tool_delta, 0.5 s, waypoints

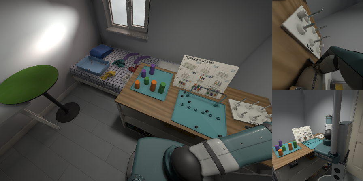R 882 720 180, 42 87 -27, 71 -13 69, 0, tips 21 49 122, 16 55 126, 7 45 63. Base. Camera 769, 0 80 61, 100 0 0

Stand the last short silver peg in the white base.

R480488511502499503500t498525487i508463479m500500501 B500500499
